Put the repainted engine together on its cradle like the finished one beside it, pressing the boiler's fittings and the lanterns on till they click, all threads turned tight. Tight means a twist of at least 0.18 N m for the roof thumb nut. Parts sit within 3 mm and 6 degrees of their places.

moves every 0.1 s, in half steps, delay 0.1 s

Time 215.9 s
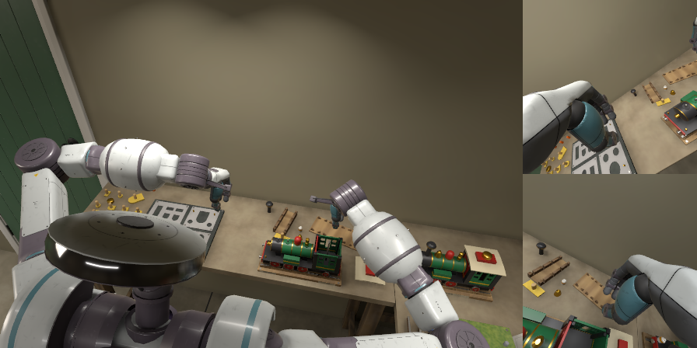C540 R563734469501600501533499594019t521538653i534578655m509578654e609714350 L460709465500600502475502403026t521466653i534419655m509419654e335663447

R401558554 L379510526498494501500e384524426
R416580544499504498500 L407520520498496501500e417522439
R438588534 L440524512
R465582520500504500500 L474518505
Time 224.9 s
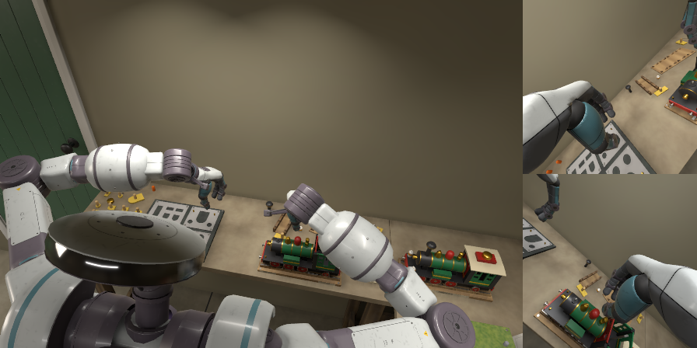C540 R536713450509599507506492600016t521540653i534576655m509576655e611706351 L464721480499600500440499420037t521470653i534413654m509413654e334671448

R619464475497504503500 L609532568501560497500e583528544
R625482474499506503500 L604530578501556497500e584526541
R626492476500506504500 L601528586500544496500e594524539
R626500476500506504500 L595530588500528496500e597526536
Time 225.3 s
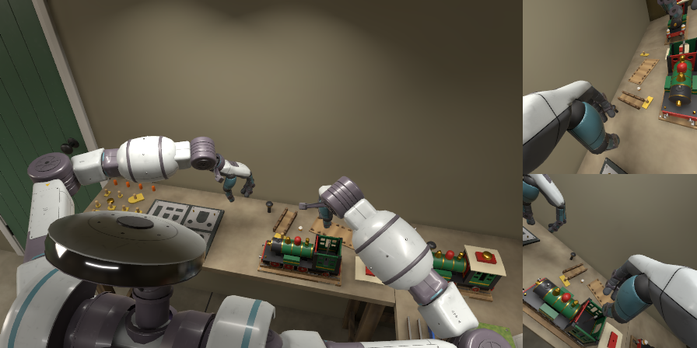C540 R560708445507600505510494599016t521540653i534576655m509576655e616692326 L485728495499600500415499448037t521470653i534413654m509413654e352677457

R626498476499506503500 L593532589501514497500e602524532
R625500474497506503500 L588546586e607530528
R625498474497506503500 L581562579e600536520
R627500474499506503500 L565582565e581544512
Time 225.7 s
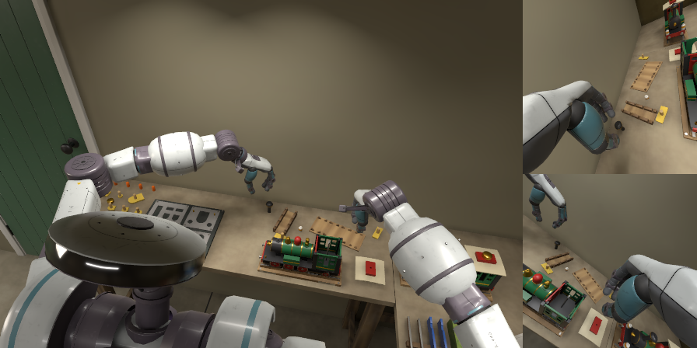C540 R586708439505600503514497599016t521540653i534576655m509576655e616675305 L503736513499600499411499454037t521470653i534413654m509413654e373682462

R627500474499506503500 L545586545e558546506
R625498474499506503500 L523574526e530540501
R623498475499504503500 L509548512
R624500472499504503500 L503528503
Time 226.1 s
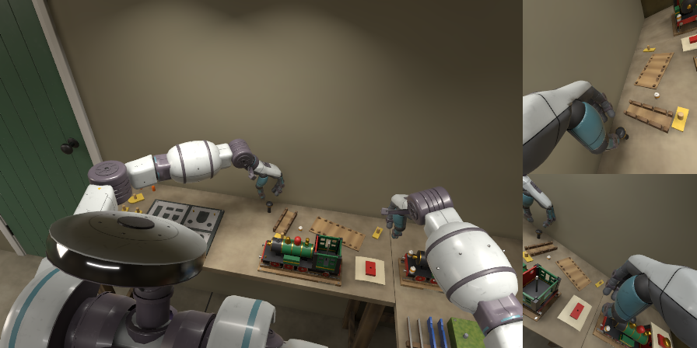C540 R612708434503600501517498599016t521540653i534576655m509576655e613664294 L509751519500600500412500453037t521470653i534413654m509413654e382690463

R622506473499504503500
R621510476498506501500 L500504500
R599516480e500506496
R570522487500502500500e501510497
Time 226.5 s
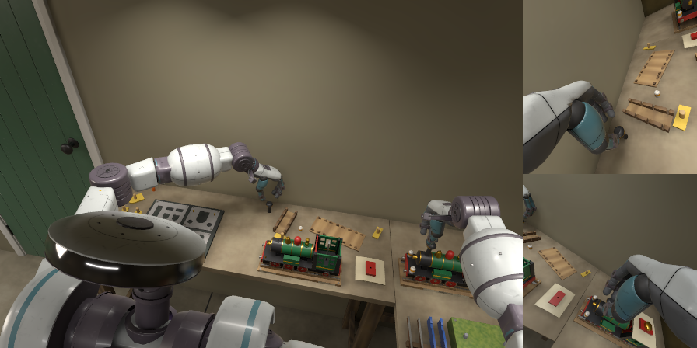C540 R636710429501600500520500598016t521540653i534576655m509576655e612662291 L510753519500600500412500453037t521470653i534413654m509413654e382691463

R538520494e501502502
Re500502500
R502502499499502498500
L500498500
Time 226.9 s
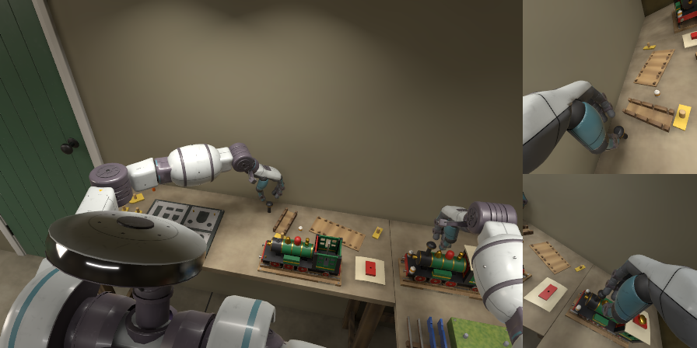C540 R641712428501600500520499598016t521540653i534576655m509576655e612663291 L510753519500600500412500453037t521470653i534413654m509413654e382691463

hold
hold
L502512499
L499524498
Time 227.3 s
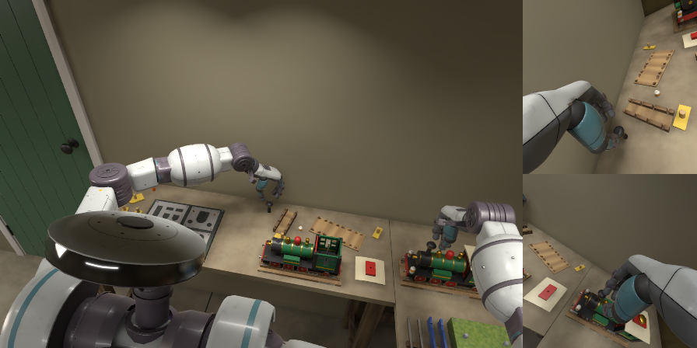C540 R641712428501600500521499598016t521540653i534576655m509576655e612663291 L510753519500600500412500453037t521470653i534413654m509413654e382691463

L499538498
L498540501
L500538500
L500528500
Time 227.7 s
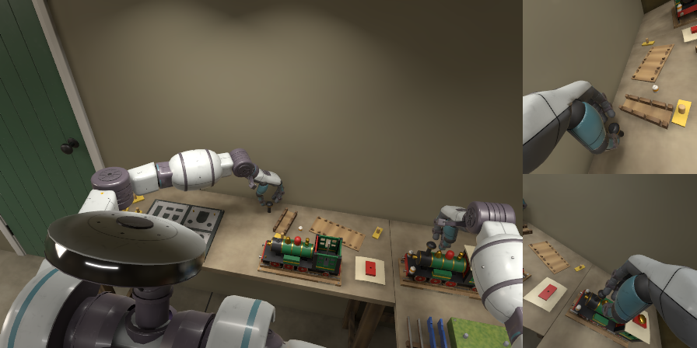C540 R640712428501600500521500598016t521540653i534576655m509576655e612663291 L510761519500600500412500453037t521470653i534413654m509413654e383696462

L502520499
L500512500
L500506500
hold
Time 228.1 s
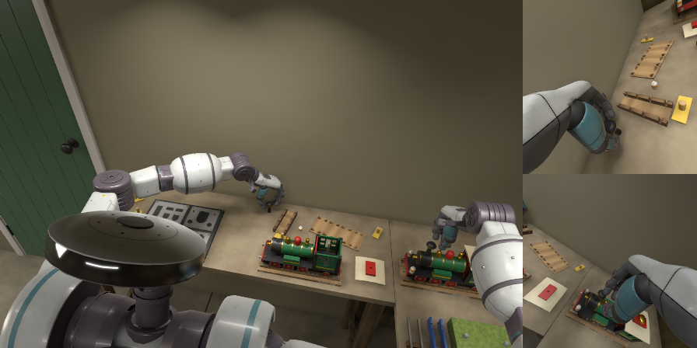C540 R640712428501600500521499598016t521540653i534576655m509576655e612663291 L510764519500600500412500453037t521470653i534413654m509413654e383697462

Lt500497500m500502500
Lt500494500i500504500m500505500
hold
Lt500495500m500505500
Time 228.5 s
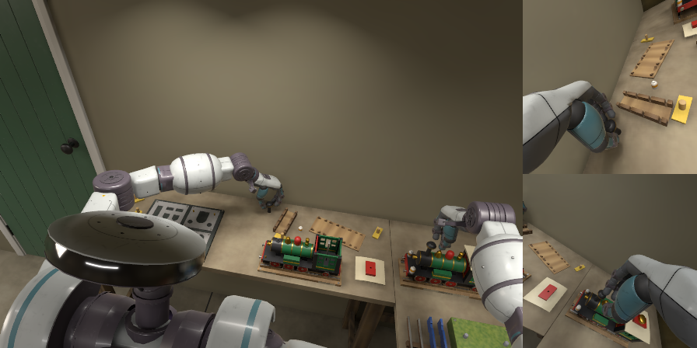C540 R640712428501600500521499598016t521540653i534576655m509576655e612663291 L510764519500600500412500453029t522466653i534416654m509417654e383697462

Lt500496500i500504500m500505500
Lt500499500m500501500
Lt500501500i500504501
Li500504500
